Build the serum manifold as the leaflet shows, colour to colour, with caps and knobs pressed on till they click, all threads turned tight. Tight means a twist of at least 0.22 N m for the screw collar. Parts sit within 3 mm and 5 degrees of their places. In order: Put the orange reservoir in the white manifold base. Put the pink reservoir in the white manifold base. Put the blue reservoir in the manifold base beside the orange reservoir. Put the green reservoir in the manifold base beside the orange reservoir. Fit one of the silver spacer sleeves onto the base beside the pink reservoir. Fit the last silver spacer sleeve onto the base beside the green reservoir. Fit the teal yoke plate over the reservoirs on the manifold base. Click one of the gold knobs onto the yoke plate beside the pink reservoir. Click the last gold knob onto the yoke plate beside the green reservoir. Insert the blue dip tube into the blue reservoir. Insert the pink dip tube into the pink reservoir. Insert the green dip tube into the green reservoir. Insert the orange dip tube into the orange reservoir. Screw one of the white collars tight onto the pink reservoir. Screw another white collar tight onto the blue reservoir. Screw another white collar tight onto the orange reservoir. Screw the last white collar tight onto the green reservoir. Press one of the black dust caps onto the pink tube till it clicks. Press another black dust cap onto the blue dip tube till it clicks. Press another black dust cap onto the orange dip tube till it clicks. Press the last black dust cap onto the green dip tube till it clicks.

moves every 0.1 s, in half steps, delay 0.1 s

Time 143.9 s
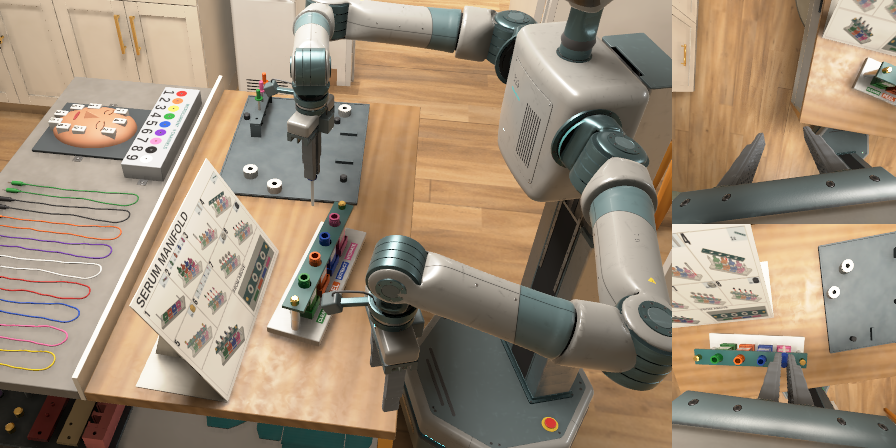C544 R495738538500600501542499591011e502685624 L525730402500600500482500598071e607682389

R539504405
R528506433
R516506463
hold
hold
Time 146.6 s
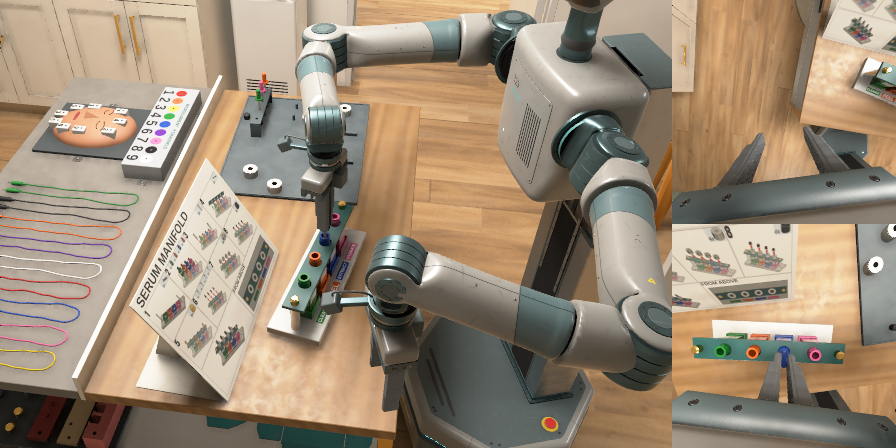C544 R501759522500600500542499591011e502698607 L524730402500600500482500598071e607682389

R501516503
hold
R501502503499500502500
hold
hold
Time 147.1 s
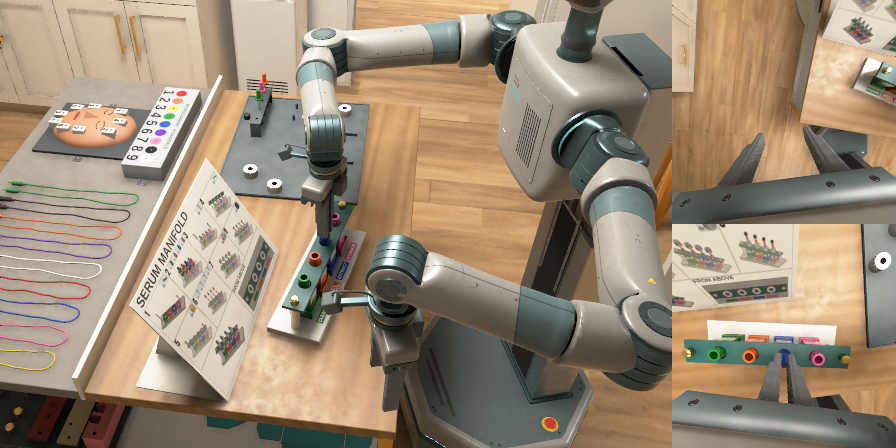C544 R501764522500600500542500591011e502700607 L525730402500600500482500598071e607682389

hold
R501498503498500499511
hold
hold
R503498503500500500500
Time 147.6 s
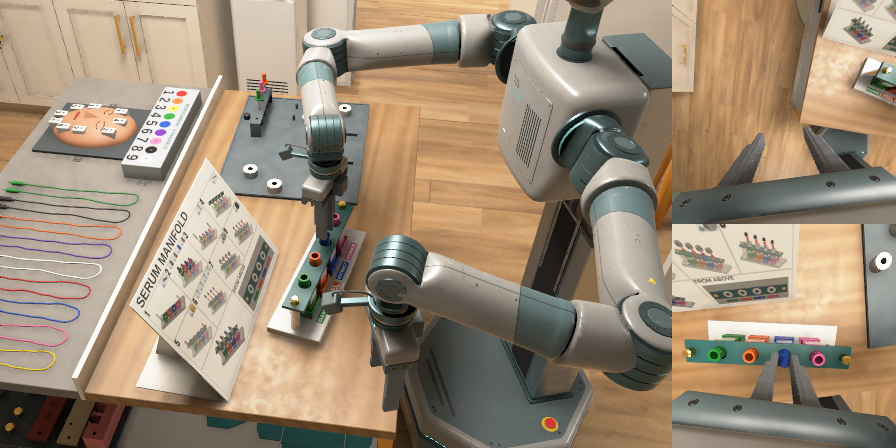C544 R501764522500600500542500591022e502700607 L525730402500600500482500598071e607682389

R503486503
R503466503
R496442518
R487424546
R477424583500502500500
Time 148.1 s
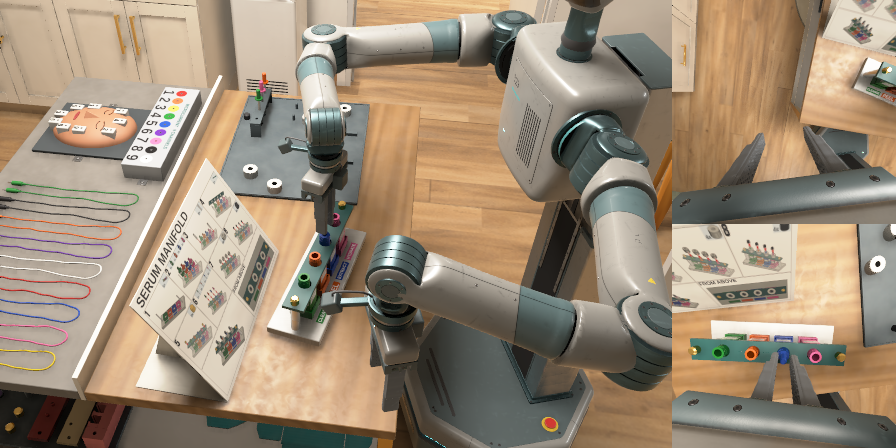C544 R501758523500600500542500591022e502698607 L524730402500600500482500598071e607682389

R469438614500504500500
R463458633500506500500
R461476641500506500500
R459484645500506500506
R459492645500506500500
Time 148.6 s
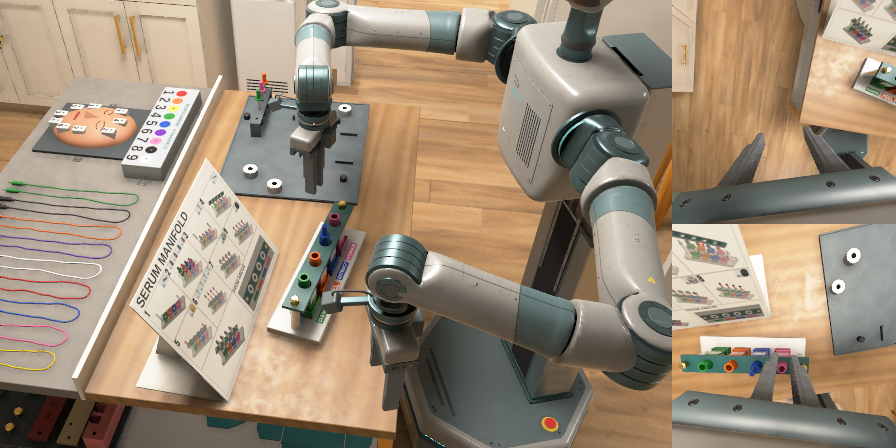C544 R494749545500600499545501589022e503692627 L524730402500600500482500598071e607682389

R459496645
R459500645503506499500e538500617
R459502646503506499500e543500613
R459504646502506501500e548500610
R459506646500506500500e552504605
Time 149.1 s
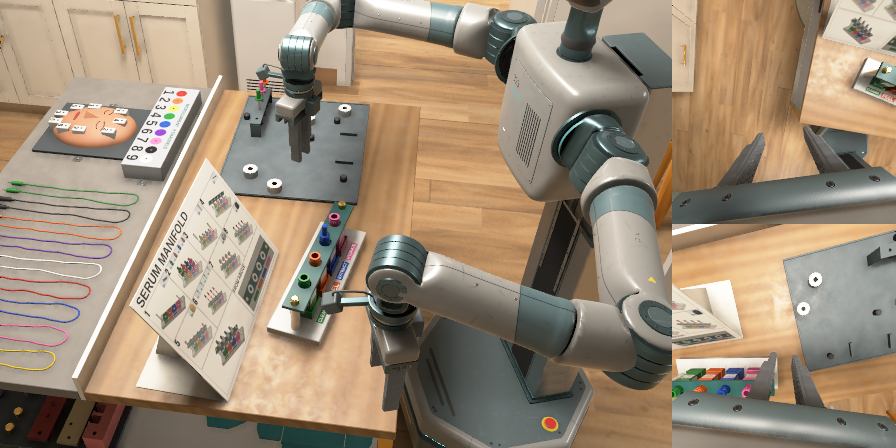C544 R486748571500600499548500588028e510692652 L525730402500600500482500598071e607682389

R459506645500506500500e554502599
R459508645500506500500
R459510645502506501500
R459512645502506501500
R459512645
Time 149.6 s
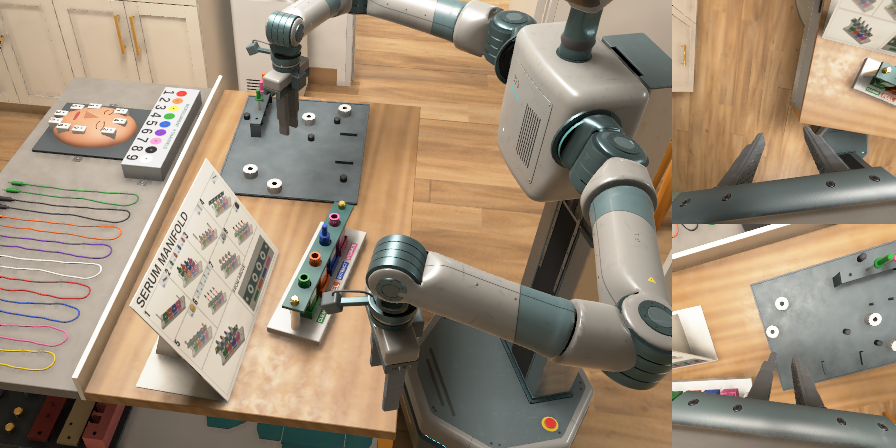C544 R477750602500600499551501586028e521693673 L525730402500600500482500598071e607682389

R459512645500506500500
R459514645
R459514645500506500500
R459514645501506503500
R459514645501506503500
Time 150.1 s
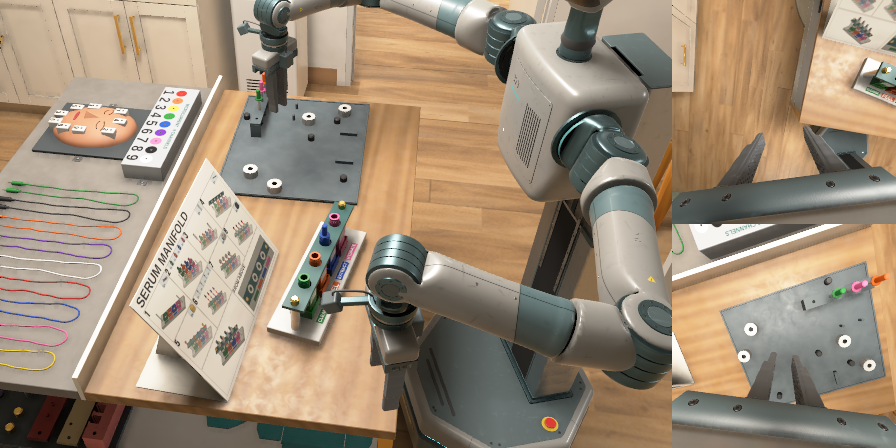C544 R469753631501600499554501584028e532695686 L525730402500600500482500598071e607682389

R459516645501506503500e529500528
R459516645502506501500e526496523
R459516645502506501500
R461516641
R461516634501506503500
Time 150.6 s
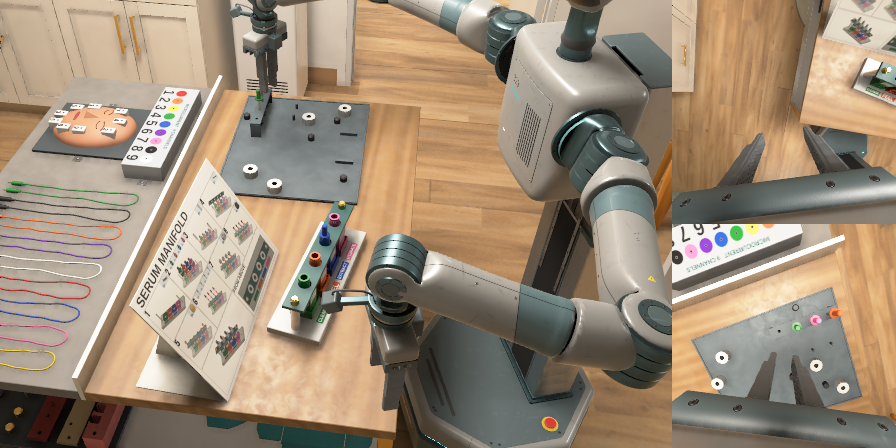C544 R461756659500600499558500582028e539695692 L525730402500600500482500598071e607682389

R467516615
R475512591
R485506558502502501500
R492502531
hold
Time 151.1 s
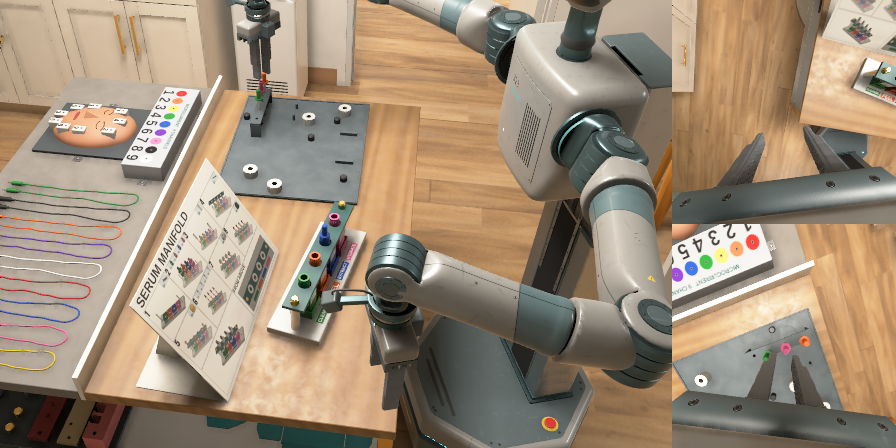C544 R455759679500600499560501580028e540695693 L524730402500600500482500598071e607682389

hold
hold
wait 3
R503498497
hold
hold
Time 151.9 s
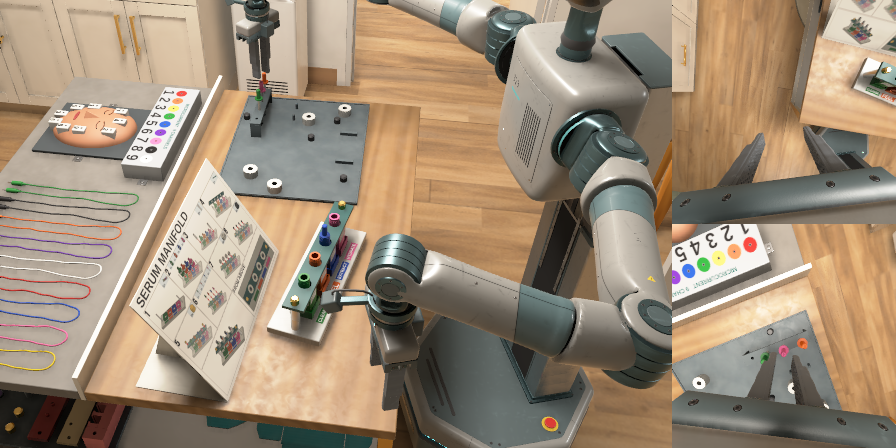C544 R455759680500600500560500580028e539695692 L524730402500600500482500598071e607682389

hold
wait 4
R500514500
R497532501
R497546501
R499552502
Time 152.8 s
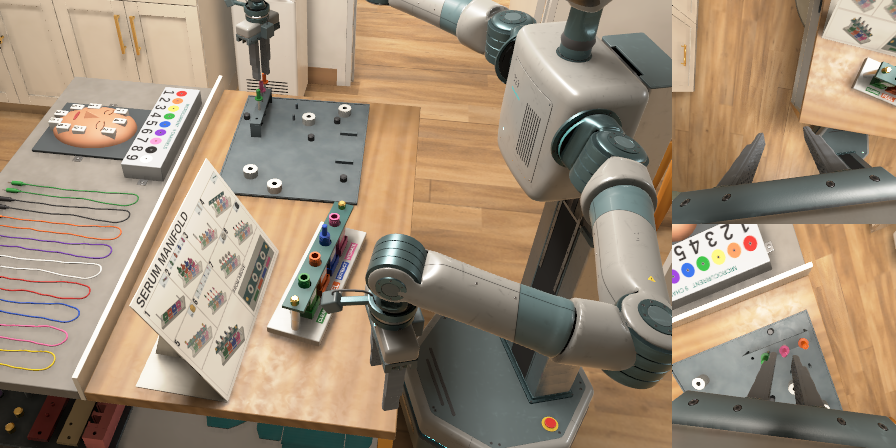C544 R454761679500600500560500580028e539696692 L525730402500600500482500598071e607682389

R501546503
R504538501
R504524501
R502510501499500502481
hold
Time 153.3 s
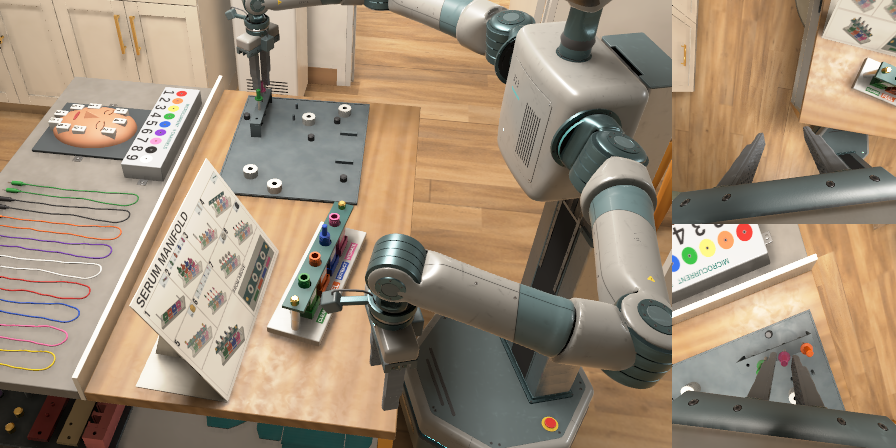C544 R454770680500600500560500580028e539699692 L524730402500600500482500598071e607682389

R502496501
hold
hold
hold
hold
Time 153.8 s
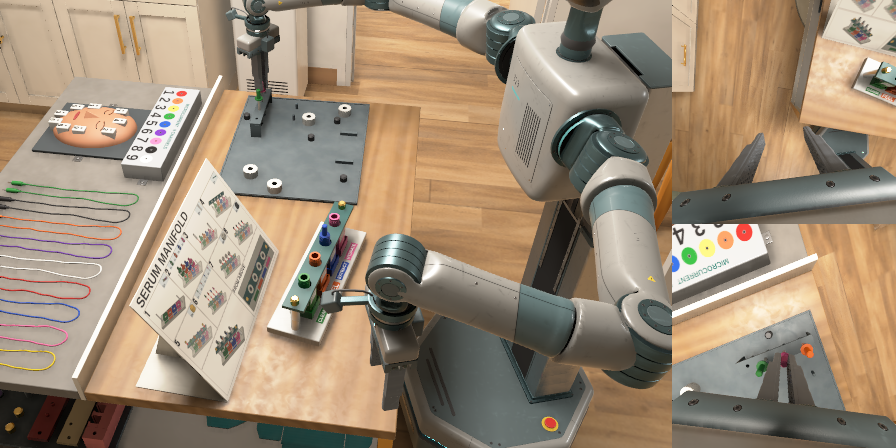C544 R454770680499600499560501580011e539700692 L524730402500600500482500598071e607682389

hold
R503498499500500500497
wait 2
R502478501
R502454501
R502426501
R503408499
R504398499
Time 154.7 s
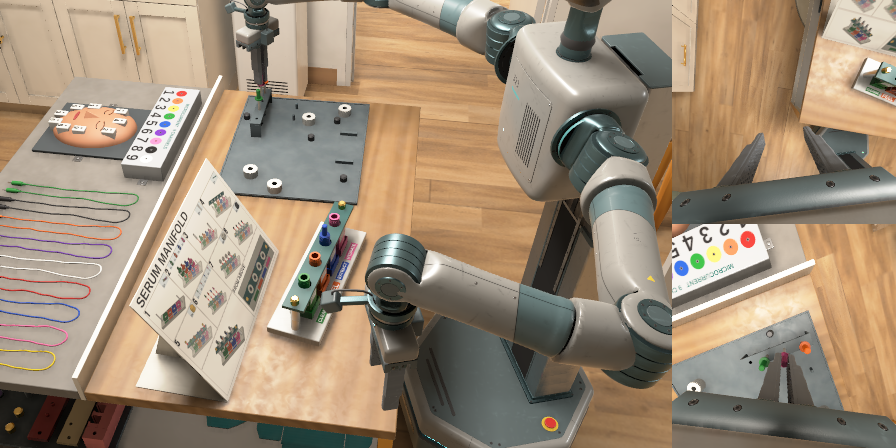C544 R454763680499600499560501580011e539698692 L524730402500600500482500598071e607682389

R506394494
R513390473
R522392446
R534404414e494464494
R544420390
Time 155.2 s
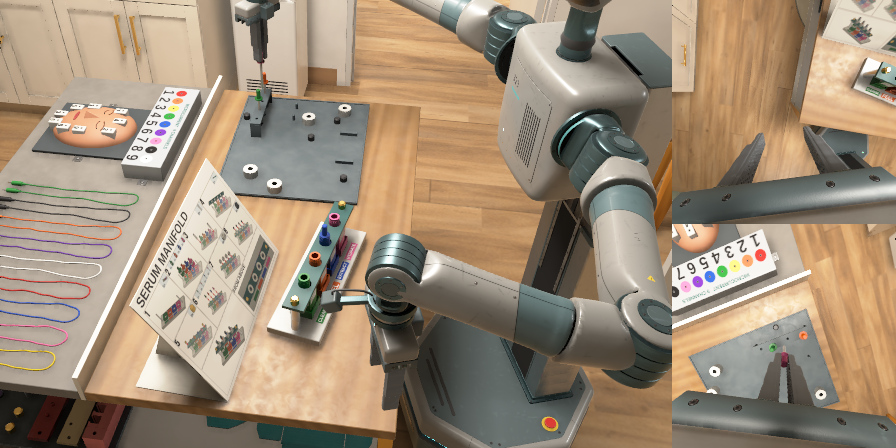C544 R456743675499600499560501580011e539691692 L524730402500600500482500598071e607682389

R551438374501500498500
R554454366
R555466362
R556474360
R556478358
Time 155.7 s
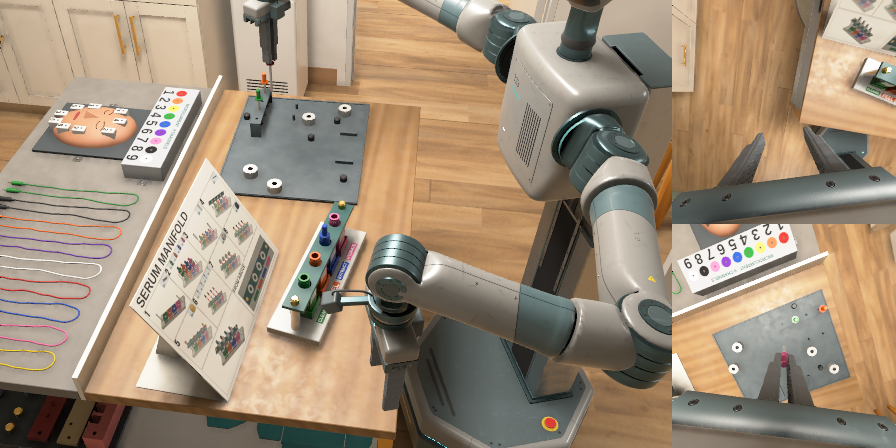C544 R465732650499600500560500580011e537687691 L524730402500600500482500598071e607682389

R557482357e464488463
R559486357
R557490357
R557492357e451476442
R557496357e449468435
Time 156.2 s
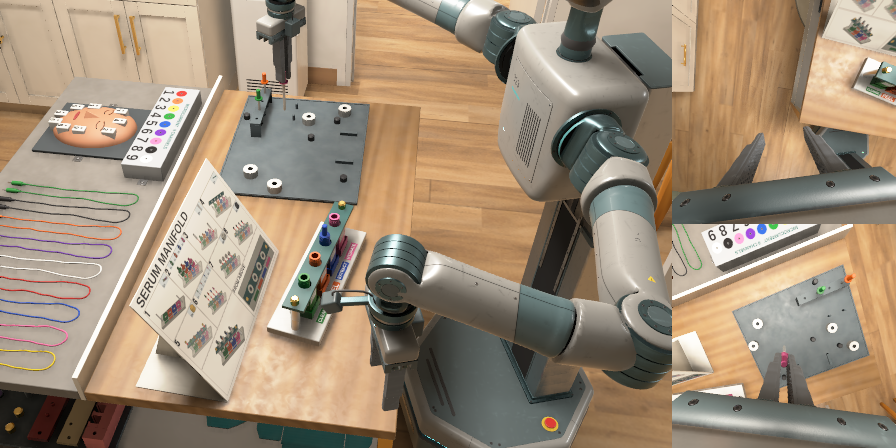C544 R475729622499600501560500580011e531685684 L525730402500600500482500598071e607682389

R557498357e449470431
R558500359e446476421
R558502359
R558504359
R556506360
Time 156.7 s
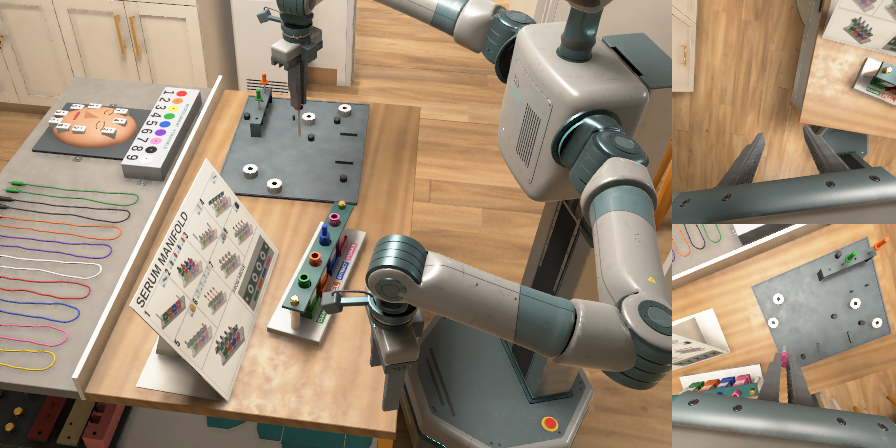C544 R486729593500600501560500580011e521679671 L525730402500600500482500598071e607682389

R556508360
R556510360
R558512361e452494377
R558516361e457490373
R555520362
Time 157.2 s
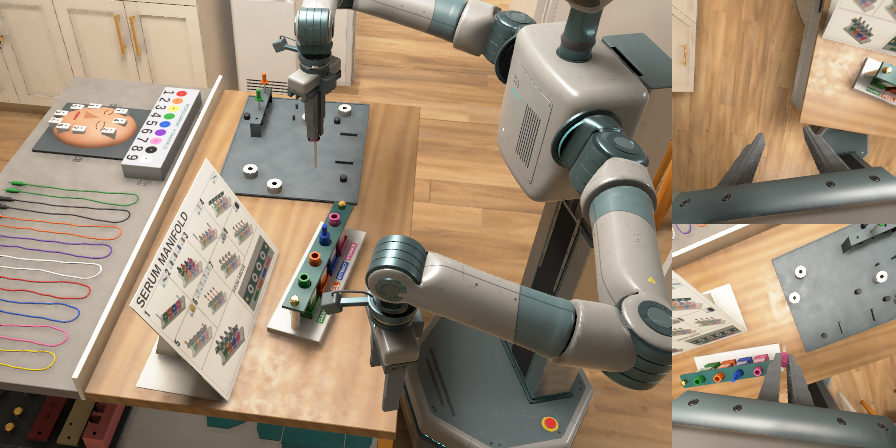C544 R496731565500600501560500580011e510678650 L524730402500600500482500598071e607682389

R553526368
R550532378
R539532405
R527530435
R517520468
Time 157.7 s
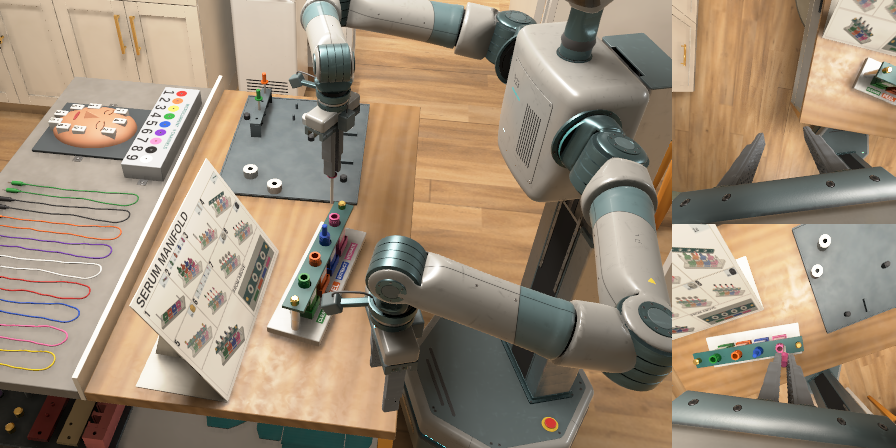C544 R505737540500600501560500580011e503678626 L525730402500600500482500598071e607682389

R510512489
R505504497500500500500
R502500501
hold
hold
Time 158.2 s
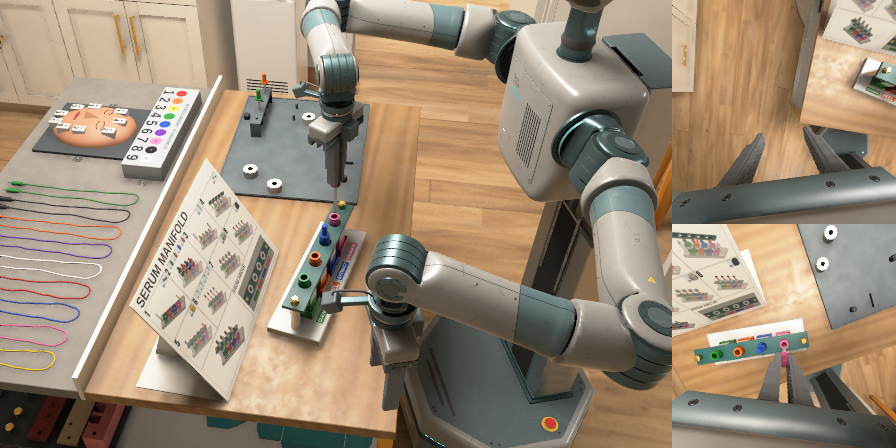C544 R507739537500600500560500580011e503679621 L525730402500600500482500598071e607682389

hold
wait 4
R503498505
R502498507
hold
R501498504
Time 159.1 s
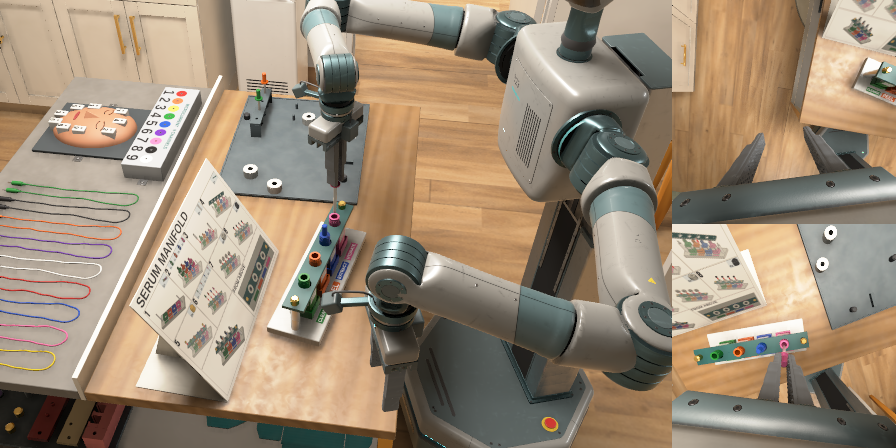C544 R506739537500600500560500580011e503679622 L525730402500600500482500598071e607682389

hold
hold
R501510503498500499500
R501526504
R500550506
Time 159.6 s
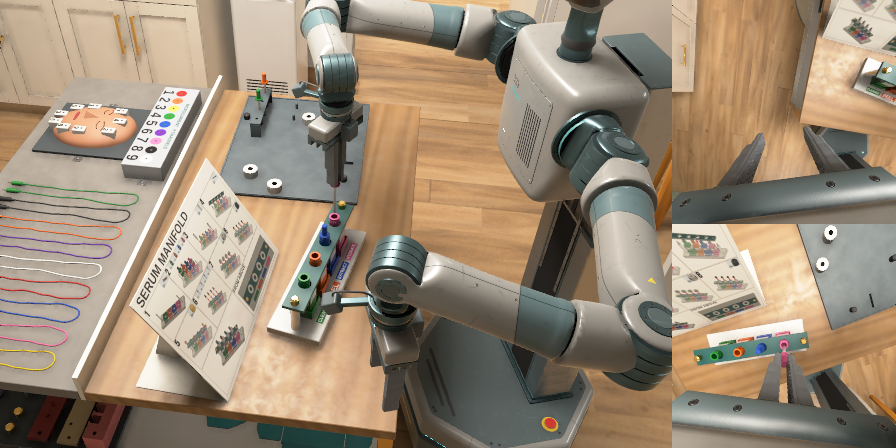C544 R506740537500600500560500580011e503680622 L525730402500600500482500598071e607682389

R501572504
R501588503
R501594503
R501586503
R503568503
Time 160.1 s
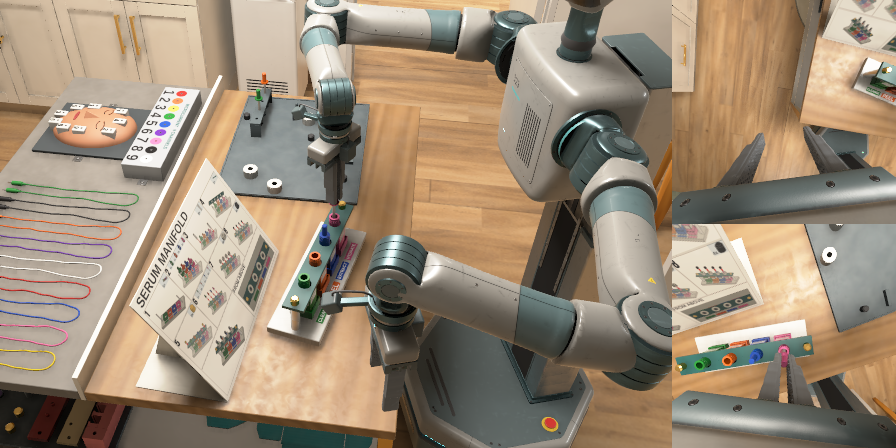C544 R506755538501600500560500580011e502688623 L524730402500600500482500598071e607682389

R503548503
R504532501
hold
R501508503
R501502503
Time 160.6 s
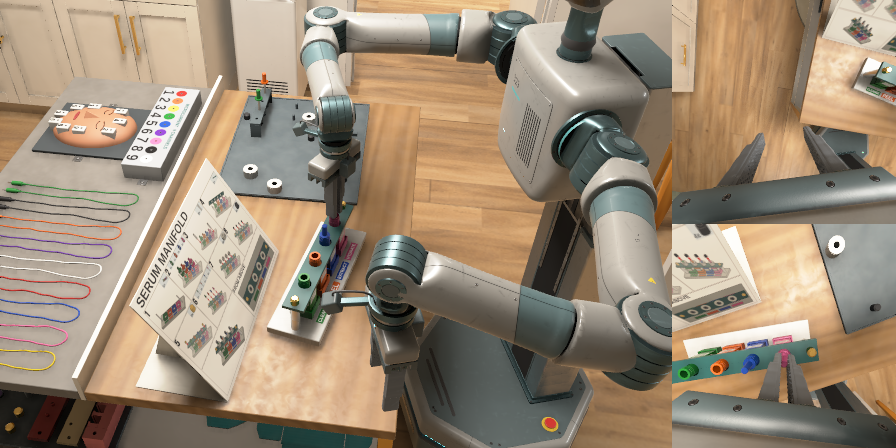C544 R506763538500600500560500580011e502695623 L525730402500600500482500598071e607682389

hold
hold
R501498503
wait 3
R501498503500500500511
hold
hold
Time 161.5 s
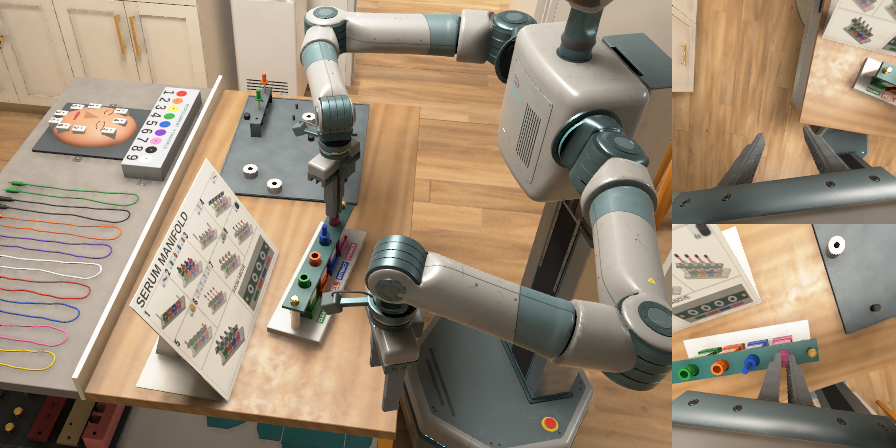C544 R506763538500600500560500580012e502695623 L524730402500600500482500598071e607682389

hold
R503492503
R503472503
R497452516
R483438545
R470438581
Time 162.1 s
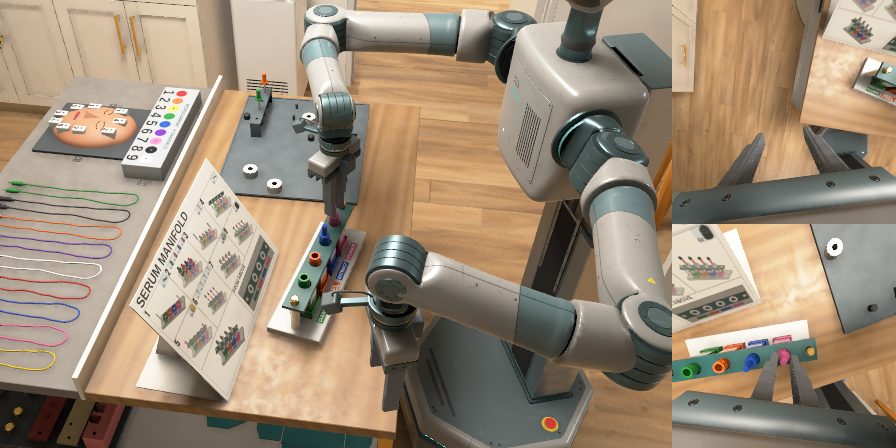C544 R506761538501600500560500580022e502693623 L524730402500600500482500598071e607682389

R458452610
R450468629
R447482636
R447492638500500500506
R447498638e545500615
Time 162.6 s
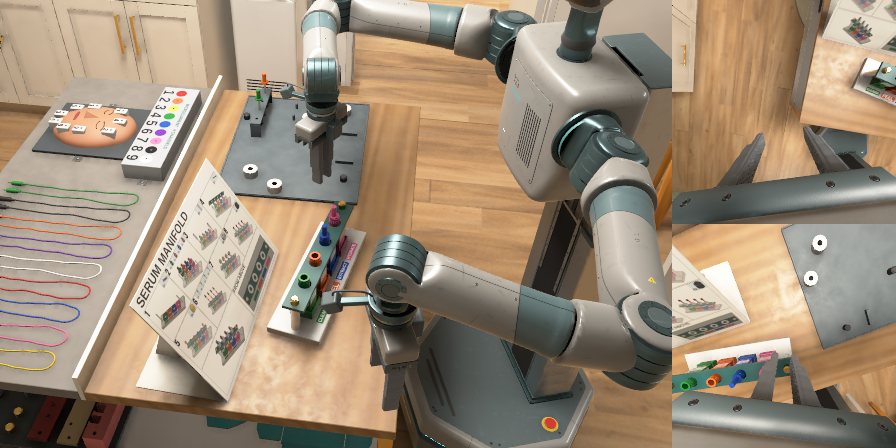C544 R498751558500600499560500580022e506689643 L524730402500600500482500598071e607682389

R446500640
R444502640
R446504640
R446506640
R446508640
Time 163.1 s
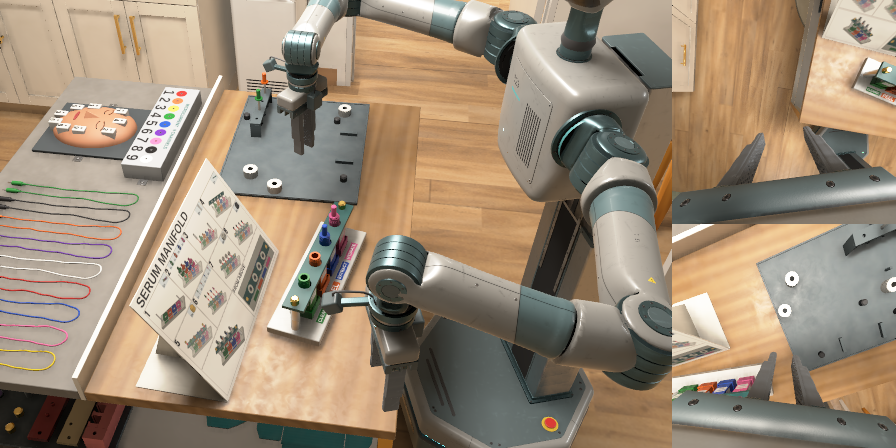C544 R487752585501600499560500580028e516690665 L525730402500600500482500598071e607682389

R444508640
R444508640e552502567
R444508640
R446510640
R447512638
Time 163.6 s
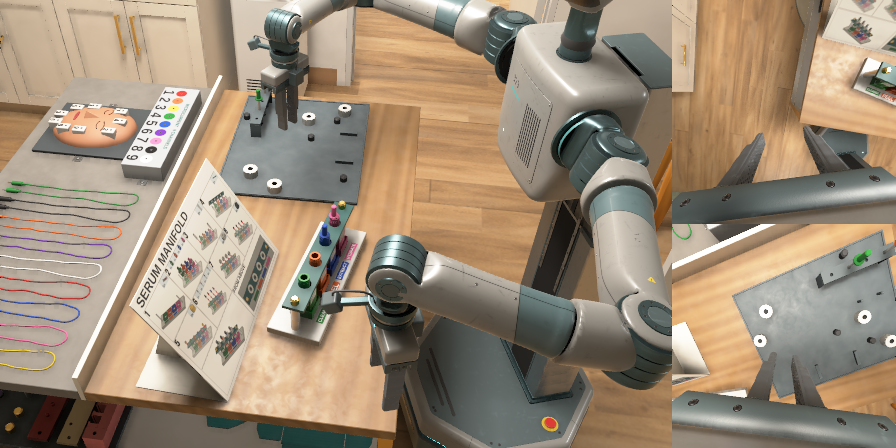C544 R476753612501600499560500580028e527691681 L525730402500600500482500598071e607682389

R447512638
R447512638
R447512638
R447514638e515500518
R445514636
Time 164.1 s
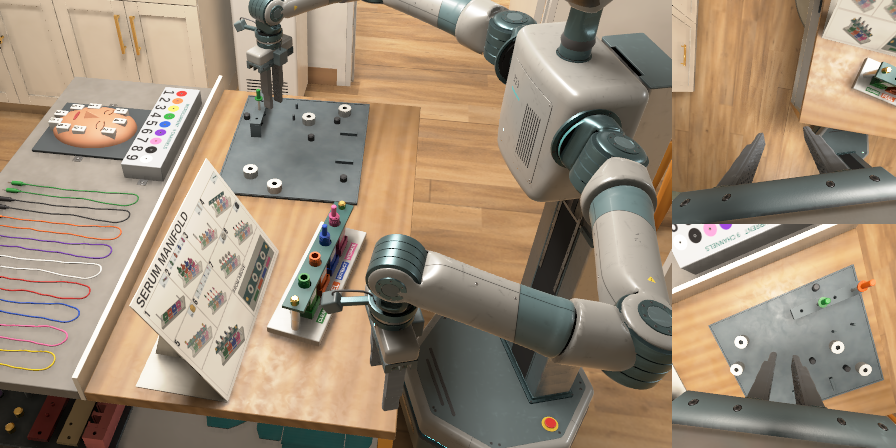C544 R465756640501600499560500580028e535693689 L524730402500600500482500598071e607682389

R449512633
R453512619
R464508591
R476506562
R488502532
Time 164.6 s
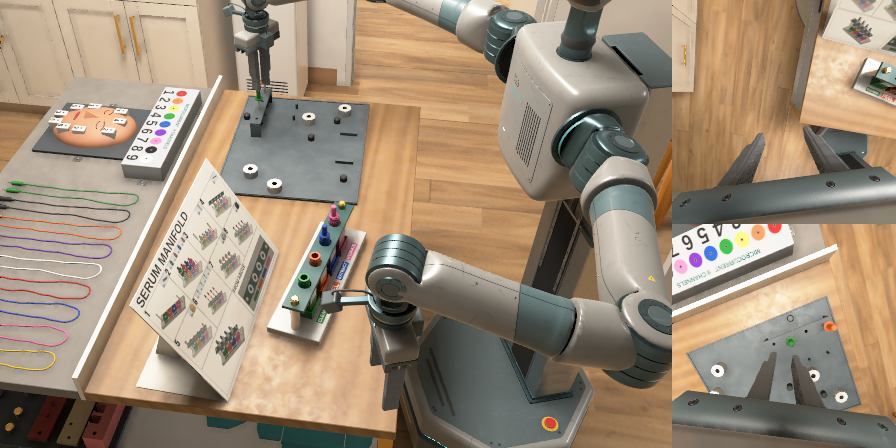C544 R455759664501600499560500580028e536693690 L524730402500600500482500598071e607682389

hold
R501498504
hold
hold
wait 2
R503498499
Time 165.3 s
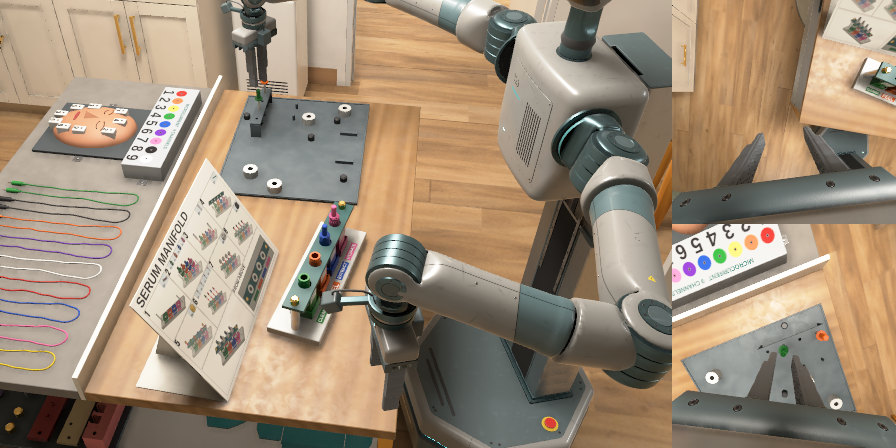C544 R453760669500600499560500580028e536693690 L524730402500600500482500598071e607682389

R503498497
hold
hold
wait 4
R499514502502502501500
R497532503
